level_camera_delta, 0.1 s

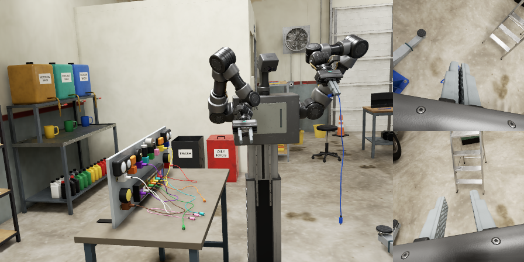R 200 311 1471, -6 47 -88, -100 0 7, 33. L 618 130 1538, 13 71 -69, -98 0 -19, 3. Base. Camera 1584, -1 17 98, 100 5 0

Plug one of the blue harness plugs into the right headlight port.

R500500500 L500500500500500500501 B495500500
